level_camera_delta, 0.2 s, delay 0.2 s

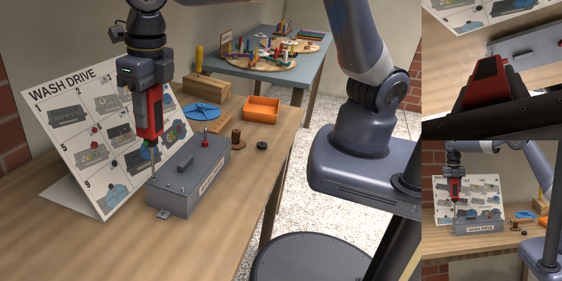R -105 266 531, -1 100 2, 41 -1 91, 42. Base. Camera 493, 2 51 86, 100 -4 0

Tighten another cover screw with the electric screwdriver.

R500512500500500500490 B500500500
